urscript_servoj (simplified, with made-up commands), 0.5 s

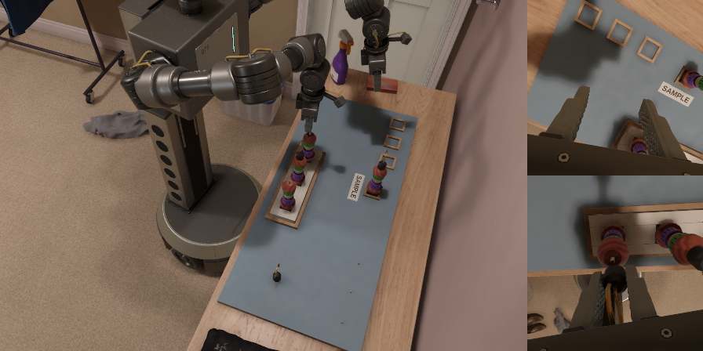R joints 116 -1 -106 101 -69 23 -8, 454 8 209, 0 0 -100, 35 -94 0, 23. L joints 129 18 -121 95 -72 23 6, 581 204 298, 19 9 -98, 42 -91 0, 55. Torso joints 749. Camera 825 -878 1236, -31 51 -81, 86 52 0
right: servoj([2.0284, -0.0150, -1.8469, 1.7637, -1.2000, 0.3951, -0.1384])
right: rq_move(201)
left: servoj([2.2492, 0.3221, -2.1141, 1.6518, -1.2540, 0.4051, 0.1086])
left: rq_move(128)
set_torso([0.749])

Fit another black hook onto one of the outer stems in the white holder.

right: servoj([2.0260, -0.0160, -1.8448, 1.7656, -1.1993, 0.3933, -0.1321])
right: rq_move(224)
left: servoj([2.2489, 0.3214, -2.1142, 1.6507, -1.2540, 0.4053, 0.1082])
